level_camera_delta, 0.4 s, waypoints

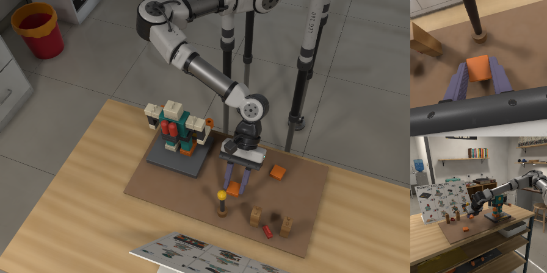R 32 975 502, -24 78 -58, -92 0 38, 33. Base. Camera 1025, -4 82 56, 100 5 0

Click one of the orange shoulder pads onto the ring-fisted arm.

R494375595500500500467 B500500500
